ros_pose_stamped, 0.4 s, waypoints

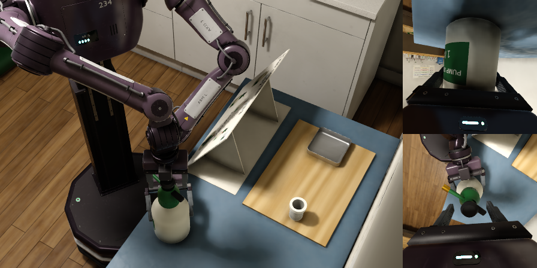R 528 30 248, 1 0 -100, 43 90 0, 77. L 533 28 89, 89 -29 -34, 31 95 0, 106. Base. Camera 1304 -225 1487, -56 26 -79, 42 91 -1
right_pose: {position: {x: 0.5281, y: 0.0300, z: 0.2484}, orientation: {x: 0.221, y: 0.975, z: 0.000, w: 0.003}}
right_gripper: {position: 0.0775}
left_pose: {position: {x: 0.5326, y: 0.0283, z: 0.0891}, orientation: {x: 0.127, y: 0.810, z: -0.089, w: 0.566}}
left_gripper: {position: 0.1059}
base: {forward: 0.0000, left: 0.0000, turn_left: 0.000}

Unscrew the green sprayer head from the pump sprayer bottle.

right_pose: {position: {x: 0.5285, y: 0.0303, z: 0.2564}, orientation: {x: 0.559, y: 0.829, z: 0.002, w: 0.001}}
left_pose: {position: {x: 0.5326, y: 0.0283, z: 0.0893}, orientation: {x: 0.128, y: 0.810, z: -0.089, w: 0.566}}
left_gripper: {position: 0.0960}
base: {forward: -0.0001, left: -0.0001, turn_left: 0.000}
